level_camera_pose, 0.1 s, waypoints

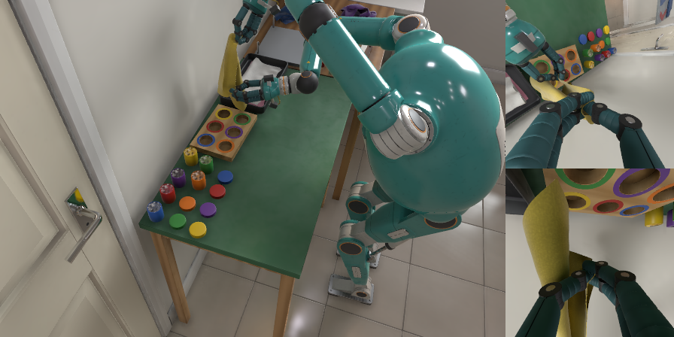R -48 868 1069, -98 20 2, -2 1 -100, 0, tips 0 -2 145, 12 -2 145, -12 3 147. L -36 685 1094, -46 75 -47, -54 -66 -53, 0, tips 0 -2 141, 12 -2 145, -12 -3 146. Base. Camera 1009, 1 76 65, 100 -1 0
R488717517402520502498501400000t500500500i500500500m500500500 L491671524454575453446434447000t500500500i500500500m500500500 B500500500

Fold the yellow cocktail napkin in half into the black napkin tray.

R490716521403523500501505400000t500529478i500479486m500473484 L494672524456585470432447450000t500479484i500521488m500522486
